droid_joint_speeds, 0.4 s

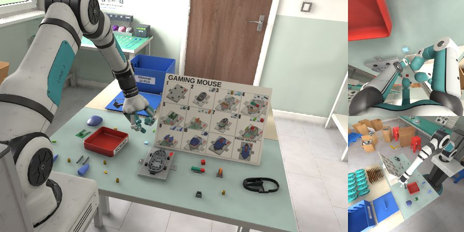R joints -3 46 89 -26 56 89, 630 -62 61, -11 -37 -92, 36 -88 31, 20, tips 0 0 147, 25 -8 108, 16 22 109, -16 22 109, -26 -9 108. Torso joints 686. Base. Camera -242 -345 659, 85 16 -50, 22 -97 7

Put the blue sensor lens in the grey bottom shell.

[0.01, 0.04, 0.01, -0.02, -0.05, 0.02, 0.87, 0.000, 0.000, 0.000, 0.000, 0.000, 0.000, 0.000, 0.000, 0.000, 0.000, 0.000, 0.000, 0.000, 0.000, 0.000, 0.000, 0.000, 0.000, 0.000]
